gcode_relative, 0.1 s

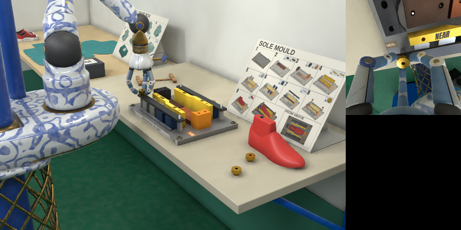R 396 156 912, 0 -1 -100, -68 -74 0, 34, tips 0 -25 146, 20 13 145, -24 11 146. Base. Camera -317 -1254 1487, 47 79 -40, 85 -52 -1

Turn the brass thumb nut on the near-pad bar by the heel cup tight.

G91 G1 X-0.4 Y-0.3 Z-0.4 A-0.1 B0.0 C12.3 S37.9
